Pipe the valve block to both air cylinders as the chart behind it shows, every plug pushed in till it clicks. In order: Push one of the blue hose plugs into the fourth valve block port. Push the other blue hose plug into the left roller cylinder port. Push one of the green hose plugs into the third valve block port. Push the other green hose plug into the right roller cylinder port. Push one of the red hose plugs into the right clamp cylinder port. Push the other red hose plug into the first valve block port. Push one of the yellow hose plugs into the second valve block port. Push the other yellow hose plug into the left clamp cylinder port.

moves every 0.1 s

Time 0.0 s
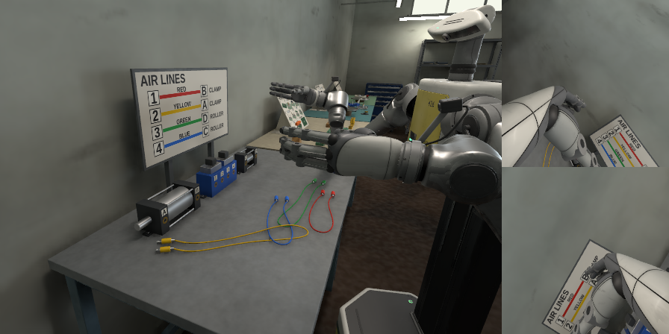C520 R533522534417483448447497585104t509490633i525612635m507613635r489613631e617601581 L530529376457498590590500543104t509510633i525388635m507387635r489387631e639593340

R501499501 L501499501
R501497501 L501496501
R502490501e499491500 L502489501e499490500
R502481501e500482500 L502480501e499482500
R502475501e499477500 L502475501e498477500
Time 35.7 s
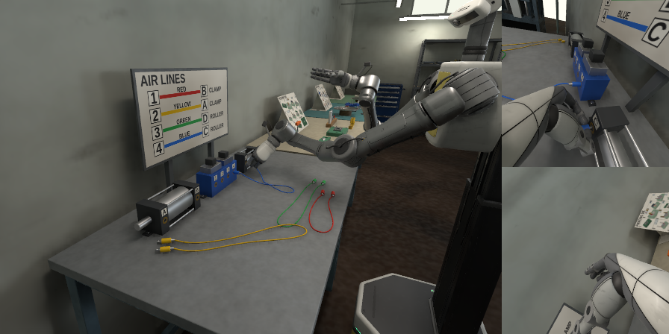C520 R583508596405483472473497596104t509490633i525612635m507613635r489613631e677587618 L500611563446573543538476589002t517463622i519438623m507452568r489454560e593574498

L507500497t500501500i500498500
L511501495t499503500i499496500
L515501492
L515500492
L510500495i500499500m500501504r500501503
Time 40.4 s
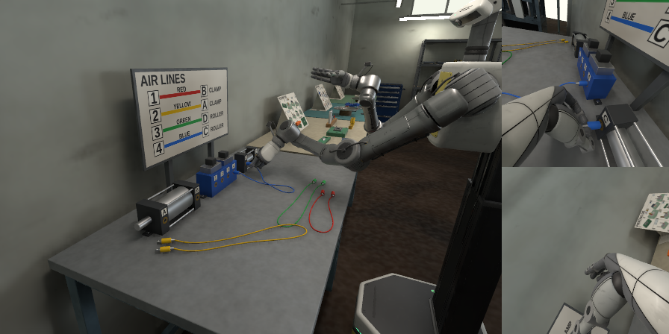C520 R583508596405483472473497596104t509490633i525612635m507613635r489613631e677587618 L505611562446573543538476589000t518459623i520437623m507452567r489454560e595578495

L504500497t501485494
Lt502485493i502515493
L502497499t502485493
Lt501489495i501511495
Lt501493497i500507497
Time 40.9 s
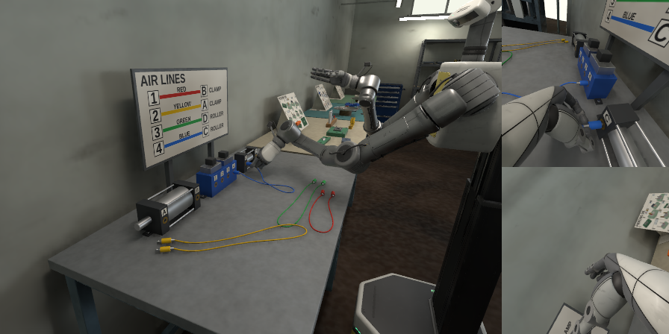C520 R583508596405483472473497596104t509490633i525612635m507613635r489613631e677587618 L505611561446573543538476589000t518459623i520438624m507452567r489454560e596579494

hold
L501499499
L501500499
L501501500
hold
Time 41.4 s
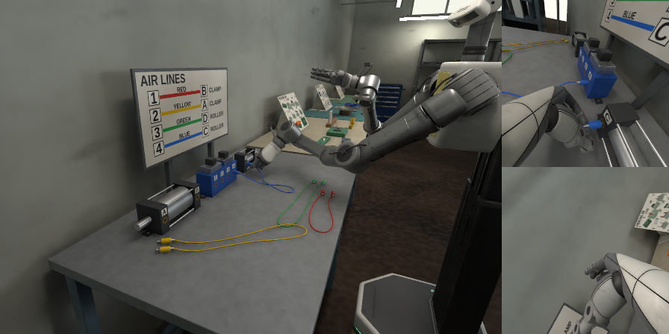C520 R583508596405483472473497596104t509490633i525612635m507613635r489613631e677587618 L506612562446573543538476589000t518459623i519438624m507452567r489454560e596579495

L499500500
L498500500
L496499501t501492497
L494499501t501491496i502509496
L493499502t501489496i502510495
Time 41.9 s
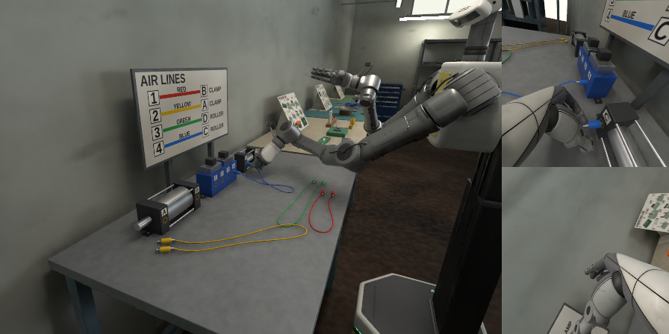C520 R584508596405483472473497596104t509490633i525612635m507613635r489613631e677587618 L505612562446573543538476589000t518459622i519438623m507451567r489454560e596578495

L492499502t501488495i502511494
L493499502t501486495i502513494
L495500502t502485494i503514493
Lt502485494
Lt502485494
Lt501485494
Lt502485494
L495500502t502485494
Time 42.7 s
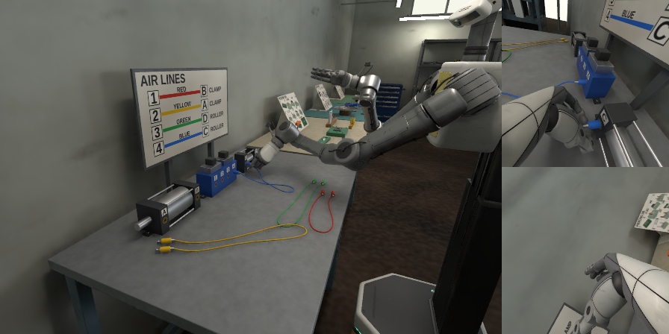C520 R584508596405483472473497596104t509490633i525612635m507613635r489613631e677587618 L504612562446573543538476589000t518459622i520438623m507451567r489454560e595577496

L498500500t502485494
L504500497t502485494
L506499496t502485494
Lt501485494
L504497497t501490496i500509496
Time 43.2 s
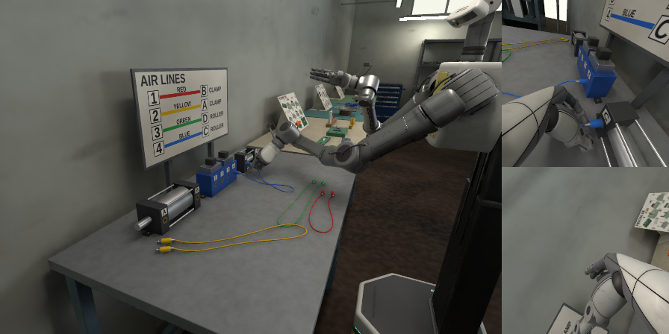C520 R583508596405483472473497596104t509490633i525612635m507613635r489613631e677587618 L505613562446573543538476589000t518458622i521439623m507452567r489454560e596579495

Lt501488495i500510495
Lt501487494i501512494
L503497498t501489495i502510495m500500501r500500501
Lt500498498i501502498m499501506r500502505
Lt499508499i499493500m499502509r500503507
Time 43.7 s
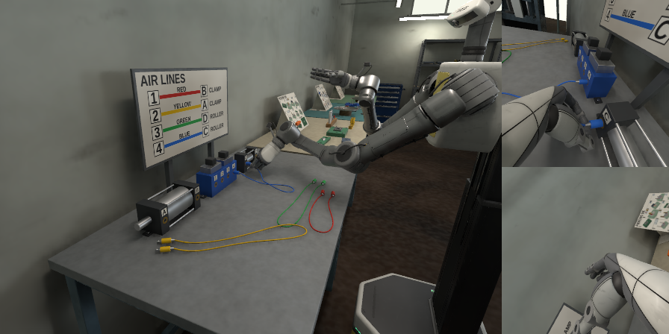C520 R583508596405483472473497596104t509490633i525612635m507613635r489613631e677587618 L505612562446573543539476589000t518458622i519439623m507452571r489455563e596579495

L503496497t498511500i498490501m500501506r500501506
L503495497t498512500i498490500m500500503r500501506
L502495498t499506500i499494500m500500502r500501505
L505490496500501500500t500502500i500498500
L512480493500502501500m500500504e499506489
